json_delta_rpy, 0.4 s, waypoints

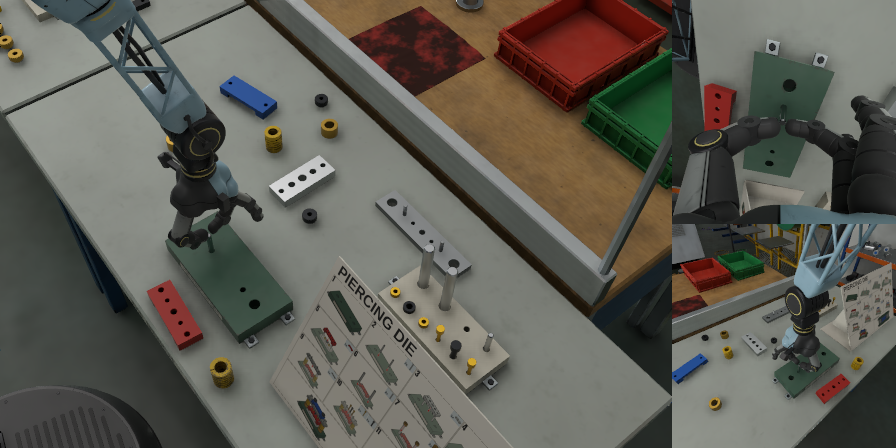R 547 50 936, -4 -2 -100, 93 37 -5, 5, tips 0 -17 158, 30 96 176, 0 12 160, -30 96 176. Base. Camera 389 -820 2118, 26 54 -80, 90 -43 0

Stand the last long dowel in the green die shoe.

{"arm": {"position": {"x": 40.5, "y": -24.6, "z": 25.8}, "grip": 0.13, "thumb": {"thumb_x": 0.0, "thumb_y": -5.5, "thumb_z": 0.0}, "index": {"index_x": 0.0, "index_y": 25.5, "index_z": -16.2}, "middle": {"middle_x": 0.0, "middle_y": 8.5, "middle_z": 0.0}, "ring": {"ring_x": 0.0, "ring_y": 25.5, "ring_z": -16.2}}}
